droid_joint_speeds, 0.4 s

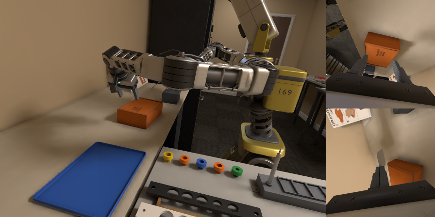R joints 108 48 -115 132 -149 72 8, 493 -153 1051, 85 4 -53, -53 -3 -85, 0. L joints 94 45 -94 71 -55 76 -68, 542 190 1029, 0 -57 -82, 100 0 0, 70. Torso joints 428. Base. Camera 155 906 1277, 28 -90 -34, -94 -33 9

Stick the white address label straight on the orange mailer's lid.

[-0.15, -0.86, 0.18, -0.37, 0.11, 0.42, 0.34, 1.00, 0.00, 0.00, 0.00, 0.00, 0.00, 0.00, 0.00, 0.36, 0.001, 0.000, 0.000, 0.000]
